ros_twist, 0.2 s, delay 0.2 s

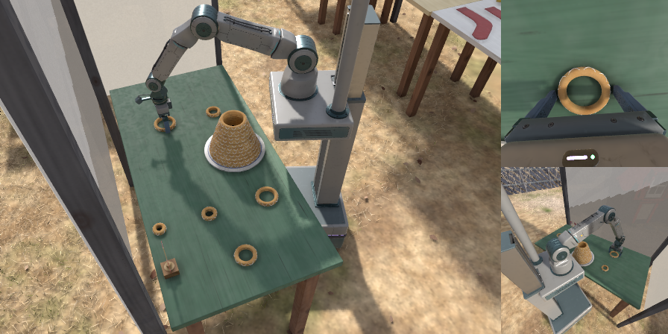R 647 -35 15, 0 1 -100, 34 -94 -1, 110. Base. Camera 293 1309 1207, -2 -66 -75, -100 3 0

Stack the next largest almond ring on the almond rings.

twist: {linear: {x: -0.001, y: -0.002, z: 0.000}, angular: {x: 0.02, y: 0.00, z: 0.00}}
gripper: {position: 0.104}
cmd_vel: {linear: {x: 0.000, y: 0.000}, angular: {z: 0.00}}
